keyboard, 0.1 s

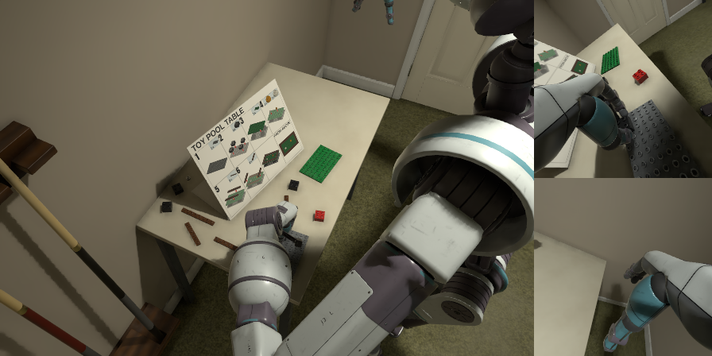R 385 754 1325, 0 100 0, -77 0 64, 119, tips 21 -14 152, 30 130 154, 6 130 155. L 52 1090 613, -1 100 1, -39 0 -92, 26, tips 22 -34 153, 29 -80 155, 5 -80 154. Camera 1866, 0 80 61, 100 0 0

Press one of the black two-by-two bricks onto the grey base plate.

L> f3 x15
